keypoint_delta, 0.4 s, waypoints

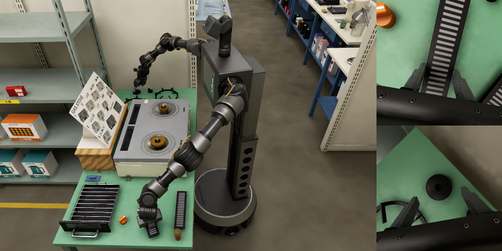R -454 1211 1896, -37 90 23, 54 0 84, 86. L -231 1243 708, -11 96 27, 93 0 37, 53. Base. Camera 2120, -2 65 76, 100 4 0

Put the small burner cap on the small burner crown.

R484534509500499500500499500 L500479500491500496509500503 B500500500
